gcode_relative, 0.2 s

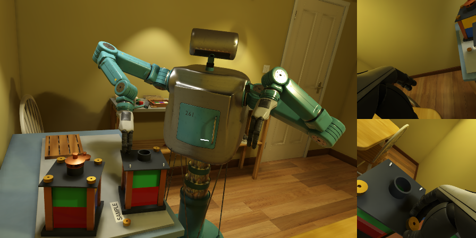R 492 -145 981, 0 -1 -100, 83 56 -1, 25, tips 15 27 124, 24 67 125, 6 67 125. L 378 285 1100, 0 0 -100, -100 0 0, 96, tips 15 12 123, 21 -106 124, 4 -106 125. Base. Camera 1226 361 1384, -88 -37 -29, -42 90 11

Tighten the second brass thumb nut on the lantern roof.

T1 G91 G1 X0.8 Y0.1 Z0.0 A0.3 B-0.4 C13.4 S24.4
